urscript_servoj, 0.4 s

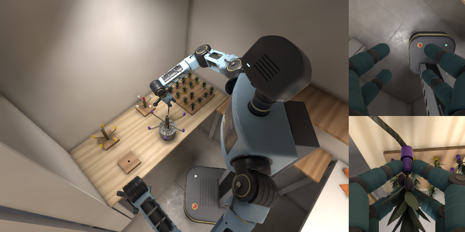R joints 50 58 -79 92 63 -93 80, 383 -383 214, -29 -31 -91, 73 -69 0, 7, tips 18 -11 130, 19 12 130, -19 6 128, -19 -6 129. L joints 31 49 -41 110 57 -99 132, 431 244 294, 0 0 -100, 0 -100 0, 39, tips 19 27 131, 19 -28 131, -19 -28 131, -19 28 131. Torso joints 870. Base. Camera 289 386 1201, 5 -55 -83, -99 -10 1
servoj([0.8802, 1.0209, -1.3708, 1.6047, 1.1048, -1.6211, 1.3930]) # right
rq_move(240) # right
set_thumb([0.018, -0.011, 0.130]) # right
set_index([0.019, 0.012, 0.130]) # right
set_middle([-0.019, 0.006, 0.128]) # right
set_ring([-0.019, -0.006, 0.129]) # right
servoj([0.5369, 0.8512, -0.7138, 1.9197, 0.9861, -1.7300, 2.3069]) # left
rq_move(166) # left
set_thumb([0.019, 0.027, 0.131]) # left
set_index([0.019, -0.028, 0.131]) # left
set_middle([-0.019, -0.028, 0.131]) # left
set_ring([-0.019, 0.028, 0.131]) # left
set_torso([0.870])
set_base([0.000, 0.000, 0.0000])

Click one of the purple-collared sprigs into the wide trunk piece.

servoj([0.8751, 1.0149, -1.3708, 1.5935, 1.1010, -1.6140, 1.3888]) # right
rq_move(255) # right
set_thumb([0.018, -0.002, 0.126]) # right
set_index([0.019, -0.004, 0.123]) # right
set_middle([-0.019, -0.004, 0.123]) # right
set_ring([-0.019, 0.004, 0.123]) # right
servoj([0.5408, 0.8467, -0.7157, 1.9132, 0.9851, -1.7316, 2.3048]) # left
set_thumb([0.019, 0.028, 0.131]) # left
set_index([0.019, -0.028, 0.132]) # left
set_middle([-0.019, -0.028, 0.132]) # left
